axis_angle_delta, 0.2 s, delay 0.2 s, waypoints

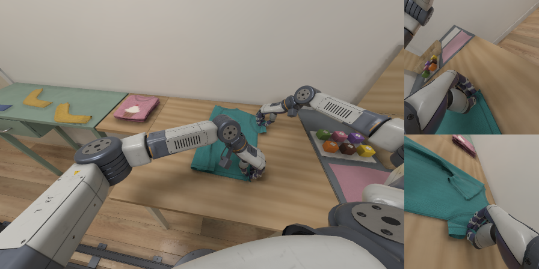R 540 -476 13, 3 2 -100, 82 57 3, 2, tips 16 41 121, 21 58 123, 4 59 123, -13 58 122, -28 61 109. L 321 -267 13, -1 -3 -100, 55 83 -3, 1, tips 16 -43 121, 21 -58 124, 4 -59 124, -13 -58 122, -28 -60 110. Base. Head -18 46. Camera 125 -24 493, 66 -22 -72, -31 -95 0

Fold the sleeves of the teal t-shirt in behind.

right position: 0.4 0.2 -0.4; rotation: -0.03 0.97 0.25 0.3; gripper: 0.0; thumb: 0.0 0.6 -0.2; index: 0.0 -0.3 -0.1; middle: 0.0 0.0 0.0; ring: 0.0 0.0 0.0; little: 0.0 -0.1 0.0
left position: 0.3 0.3 -0.4; rotation: 1.00 -0.06 -0.02 0.3; gripper: 0.0; thumb: 0.1 -0.5 -0.2; index: -0.1 0.5 -0.1; middle: 0.0 0.2 0.0; ring: 0.0 0.2 0.0; little: 0.0 0.1 0.0
base: 0.0 0.0 0.0
head: 0.2 0.0
